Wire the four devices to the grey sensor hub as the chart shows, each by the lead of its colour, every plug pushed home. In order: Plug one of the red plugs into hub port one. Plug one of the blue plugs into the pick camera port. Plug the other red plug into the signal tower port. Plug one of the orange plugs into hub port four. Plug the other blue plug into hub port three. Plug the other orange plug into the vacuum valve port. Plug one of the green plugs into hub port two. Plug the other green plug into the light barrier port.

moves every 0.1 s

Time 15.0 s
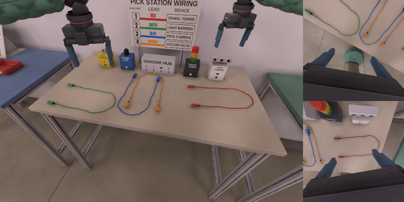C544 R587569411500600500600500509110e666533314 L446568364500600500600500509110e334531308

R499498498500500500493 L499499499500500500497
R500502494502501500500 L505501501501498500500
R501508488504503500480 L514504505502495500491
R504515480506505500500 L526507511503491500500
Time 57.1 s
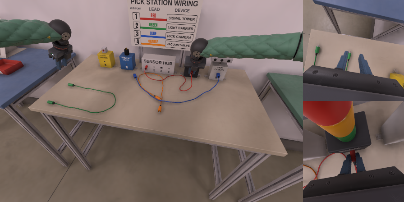C544 R560623440508590543598500481014e649542336 L372604423458590512527500596032e334531307

hold
R499499498500499501517
hold
hold
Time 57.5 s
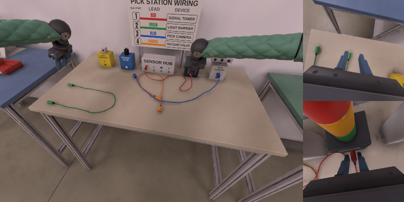C544 R560623440508590543598500482031e649542335 L372604422458590512527500596032e333531306

R500498498500500500500
hold
R500498499
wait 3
R499491493
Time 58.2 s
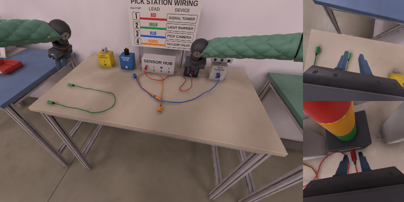C544 R560623440508590543598500482031e649542335 L372604422458590512527500596032e333531306

R497482486500501500500
R493475478500505500500e497489501
R488474473500510500500
R481480475500518500500
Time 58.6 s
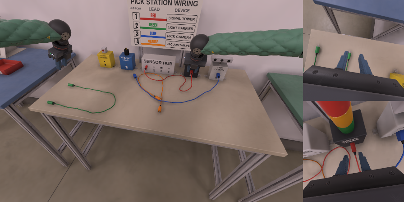C544 R557615432511590543597501475031e650537333 L372604422458590512527500596032e333531306

R475490478499526500500
R470497480499533499500
R468499478500537499500e455495534
R466498476500539500500e451496534
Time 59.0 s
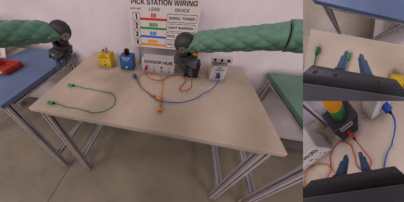C544 R546613423528590534577500436031e638534343 L372604422458590512527500596032e334531306

R464497474500541500500
R464497474500541500500
R464499473500541500500
R465499474500540500500e457509524
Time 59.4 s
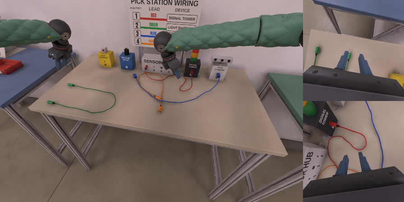C544 R531612413542590513529500404031e621534354 L372604422458590512527500596032e334531306

R465499475500539500500e457498520
R467499477500536500500e459490516
R468498478500534500500e466496513
R470498480500532501500e471505512
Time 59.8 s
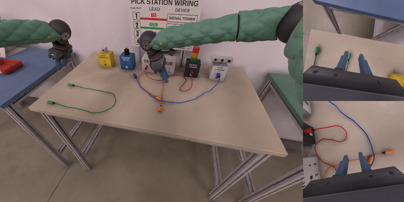C544 R517612403543590490477500403031e607531359 L372604422458590512527500596032e334531306

R474501482500528501500
R479505486500524500500
R482511487499521500500
R485516489499518500500
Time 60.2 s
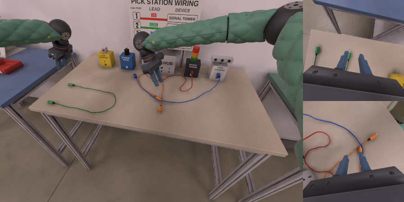C544 R507615397536590475443500418031e601534362 L373604422458590512527500596032e334531306

R489518492500514501500
R493516494501510501500
R496512495500507500500
R498506497500504500500
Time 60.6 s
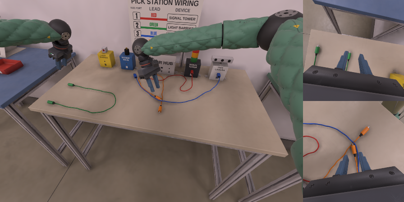C544 R503622394532590469431500428031e599539363 L373604422458590512527500596032e334531306

hold
hold
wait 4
R502499499
hold
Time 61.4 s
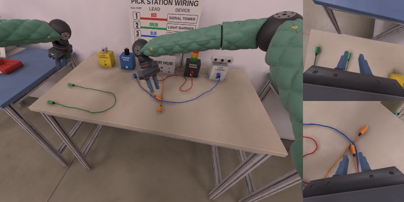C544 R503622394531590469430500429031e599539363 L373604422458590512527500596032e334531306

hold
R501498499
hold
R502499499500500500491
R505506497
R508513495
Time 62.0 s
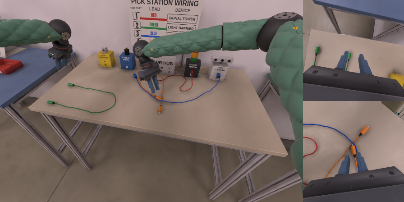C544 R504624394531590469430500429022e600540363 L373604422458590512527500596032e334531306

R509517494
R509517494
R507514494
R505510495
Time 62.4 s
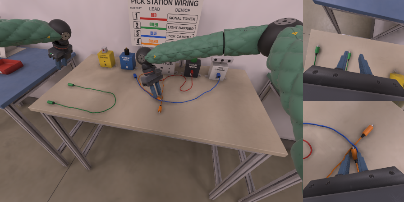C544 R507631392531590469430500429022e602544363 L372604422458590512527500596032e334531306

R502505496
R501501498
hold
R502499499500499500477
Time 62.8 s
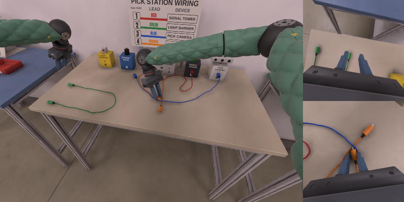C544 R507632391531590469430500429022e603544363 L372604422458590512527500596032e334531306

hold
hold
hold
hold
hold
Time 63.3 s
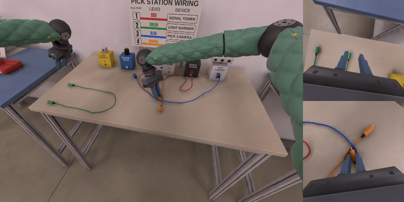C544 R507632391532590469431500428014e603544363 L372604422458590512527500596032e334531306

R501491501500496500500e493497502 L511498499500503501500
R502483502500491500500e492493502 L521498500500507501500
R503474504501485500500e492486501 L533497500500511500500
R505469505500480500500 L541497501500513500500
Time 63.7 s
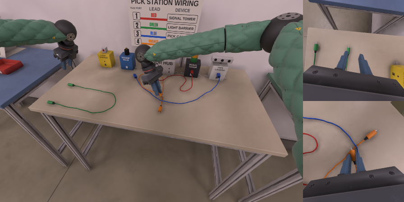C544 R508625393536590475443500418014e602540362 L382604422459590516537500593032e336530307

R506464508500474500500 L552498501500517500500
R507464512500470500500 L559498501500520500500
R510475520500466500500 L562498501500521500500e522498523
R512485527500461500500 L564498502500521500500e524497524
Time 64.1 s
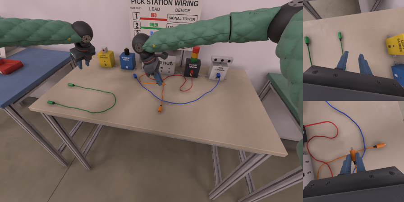C544 R511613400543590493484500401014e602532361 L406604424465590527562500579032e342529314

R514495530500460500500 L564498502500521499500e525500525
R515498533501458500500 L565499501500521499500e525503525
R514500532501459500500 L562498501501521500500e526502524
R512499529500462500500 L558498501501519500500
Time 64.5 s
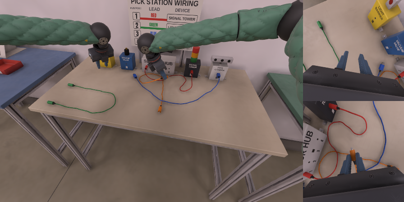C544 R516613413540590518541500409014e607529359 L431604425475590536582500557032e350527322

R510498527500464501500e515501494 L553498500500517500500
R510498526500466501500 L546498500500515499500
R508499523501469500500 L538498500500513499500
R507500520501473500500 L530498499500511500500
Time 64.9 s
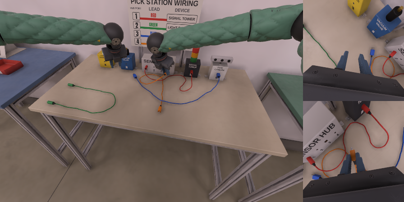C544 R519613424528590534578500438014e614528355 L449604425483590540592500539032e357527329

R506500519500475500500 L523499499500508500500
R506502518500478501500 L517499499500505500500
R504507518500481500500 L509499499500503499500
R504512519501484500500
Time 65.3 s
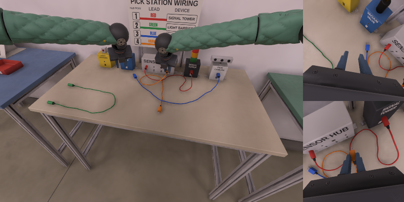C544 R521616432516590541593499464014e620531353 L455604425486590541595500532032e361527331

R503514517500488500500
R503514515500491500500 L499498499
R501510511500494500500
R501507507501496500500
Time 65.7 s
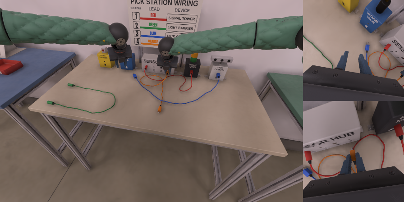C544 R522622438511590542597499476014e621535353 L455604425486590541595499532032e361527331

R500503502
R500500499500499501500
R500498499
R500498499500500500500e493502504
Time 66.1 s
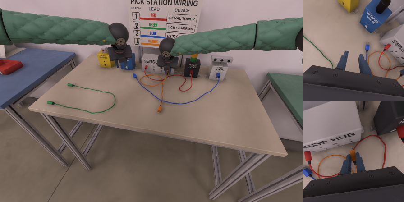C544 R523622439510590542597500477014e622536353 L455604425486590541595499532032e361527331

hold
hold
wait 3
R499498499 L499499499
L498499499
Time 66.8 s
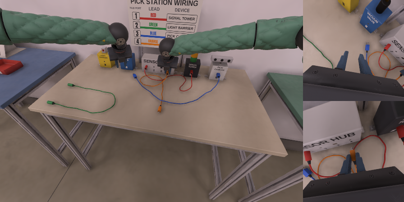C544 R522622439510590543597500477014e621535353 L455604425486590541595499532032e361527331

hold
R499499498
hold
R500499499
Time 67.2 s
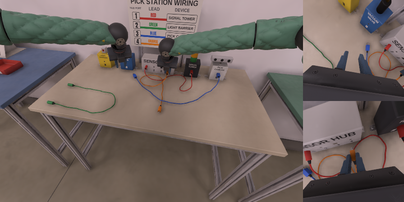C544 R522622439510590543597500477014e621535353 L454604425486590541595499532032e360528331

R501498502500499500500
R503498506
R504498509
R504499509
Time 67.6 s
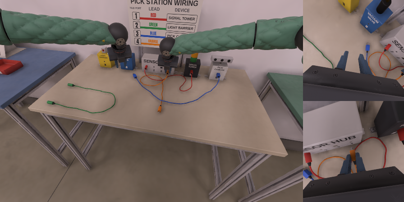C544 R523622441510590542597500478014e621536353 L454604425486590541595499532032e360528331

R502499508
R501498505
R501497505
R501498505501500500500
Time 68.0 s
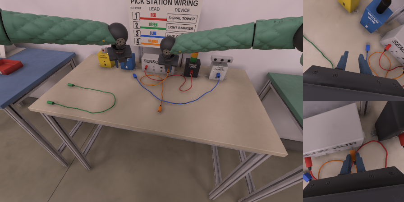C544 R524622444510590543597500478014e621536354 L454604425486590541595499532032e360527331

R501498506
R501499506
R501499507 L500499499
R502499508
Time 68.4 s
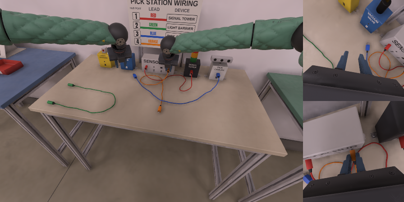C544 R524622446510590542597500478014e620537355 L454604426486590541595499532032e360528331

hold
hold
hold
hold
R500499500
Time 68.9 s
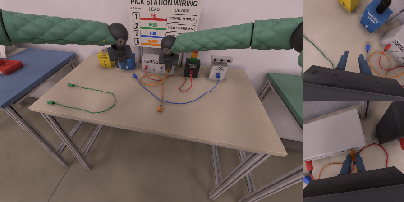C544 R525622447510590542597500478014e620537355 L455604426486590541595499532032e361528331

R500499498
hold
R500498498500500500517
hold
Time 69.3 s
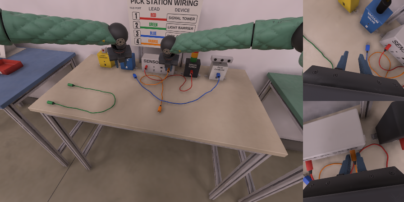C544 R525622447510590543597500478029e620537354 L455604425486590541595500532032e360528331

hold
R499498498
hold
hold
hold
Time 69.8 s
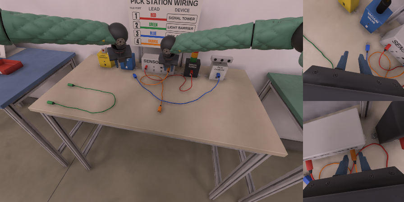C544 R524622446510590543597500478031e620537354 L455604425486590541595499532032e360527331

R499491493 L507499505
R498482485 L516500512
R502473475 L526504518e533506523
R509470467 L532509521
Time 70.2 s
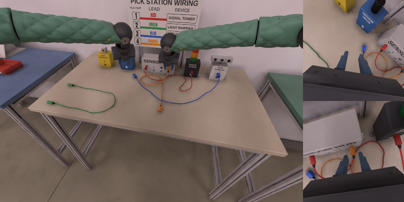C544 R524617441510590543598500478031e623533352 L460605430486590541595499532032e367528335

R522472459e527487481 L530519520
R533477453e536490474 L524528517
R539480451e542495469 L514530511
R541482451e543499466 L508527506
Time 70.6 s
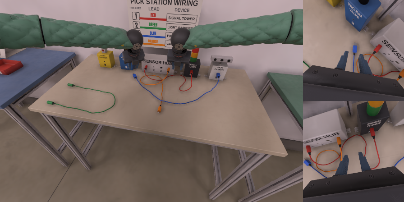C544 R536607424509590544598500478031e639528340 L470615437486590541595500532032e377533343

R542483450e544501462 L504522502
R543483451e542503460 L502515501
R542483452e541506458 L500507500
R540484454e538507458
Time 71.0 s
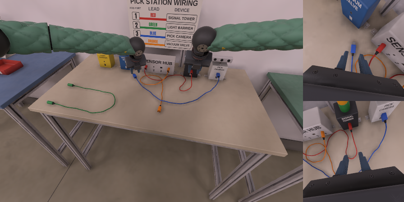C544 R554600404509589544598501478031e658528321 L471622439486590541595500532032e379537345

R536486458
R532487463
R526489470
R520491476
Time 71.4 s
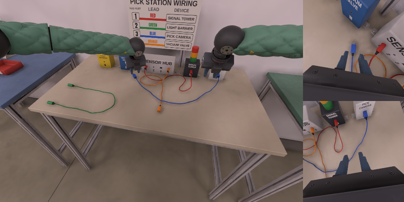C544 R567595389509590544598501478031e671532305 L471622439486590541595500532032e379538345

R515493481
R511495486
R506496492
hold
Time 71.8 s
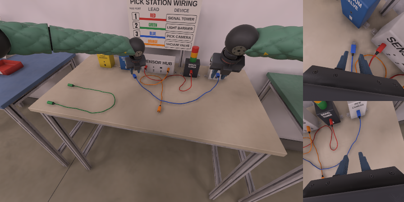C544 R572594384509590543598500478031e676535298 L471623439486590541595500532032e379538345

hold
hold
hold
L499505502500496501500
L497513505500492501500
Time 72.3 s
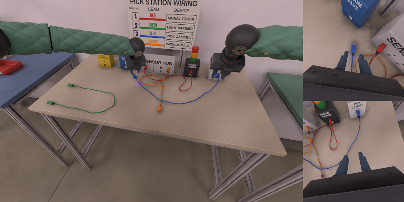C544 R572593384510590543597500478031e676535298 L471623440485590541594500534032e380538346

R499499499 L497520507500492500500
L496520508501494500500
L495516507
L496510504500499500500
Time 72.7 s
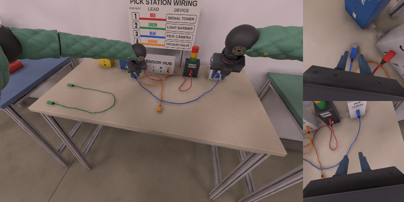C544 R572594384510590543597500478031e676535298 L469632443481590540591500542032e383543347

L497505501
hold
hold
L500499499500500500468
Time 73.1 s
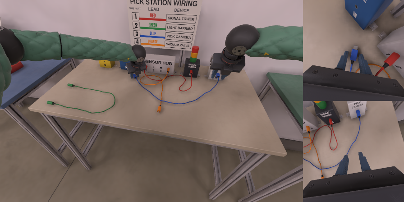C544 R572594384510590543597500478031e676535298 L469633444481590539591500542032e383544348

hold
hold
hold
hold
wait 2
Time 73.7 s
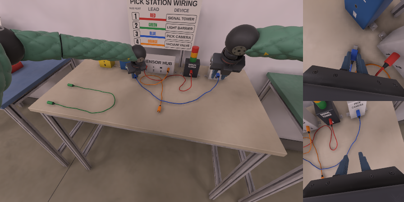C544 R572594384510590543597500478031e676535298 L469633444481590539591501542017e384544348

hold
L498498499
hold
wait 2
L501489498501502500500
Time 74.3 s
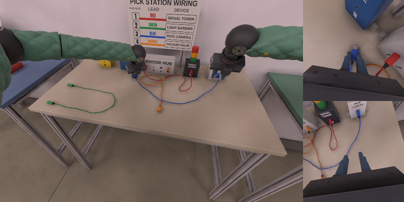C544 R572594384510590543597500478031e676535298 L469633444481590539591501542017e383544348

L503477498501504500500
L506464497500506500500
L511459496499509499500
L527460492500514499500
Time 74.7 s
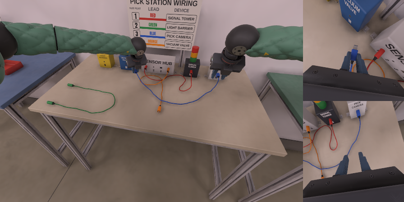C544 R572594384510590543597500478031e676535297 L472621443485590541594500534017e382538346

L543471488500519500500
L554484485500521500500
L556496484499521500500e529503512
L552502485499520499500
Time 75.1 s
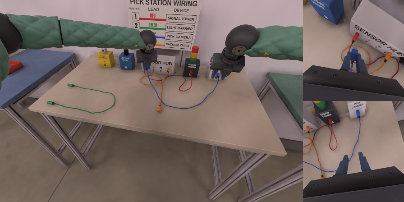C544 R572594384510590543597500478031e676535298 L492614438497590543600500506017e389535349

L545503490500517499500
L536509497500514499500
L527513505500511500500
L515515510500507500500
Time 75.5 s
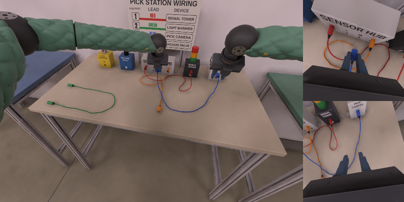C544 R572594384510590543597500478031e676535298 L508618437506591542599500486017e397538352

L508514511500504500500
L502511510
L501506506500501499500
L500502502
